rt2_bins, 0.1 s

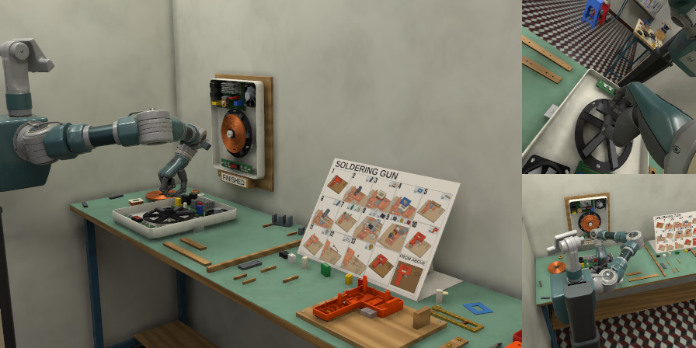R 449 -241 98, 0 -8 -100, -100 0 -1, 3, tips 17 34 106, 18 60 108, 6 45 63, -10 42 56, -22 41 51. Base. Camera -514 -1899 605, 61 76 -22, 78 -63 -1

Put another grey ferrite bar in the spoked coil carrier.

0 128 126 127 129 128 128 255 128 128 128 128 128 128 128 128 128 128 128 128 128 128 128 128 127 128
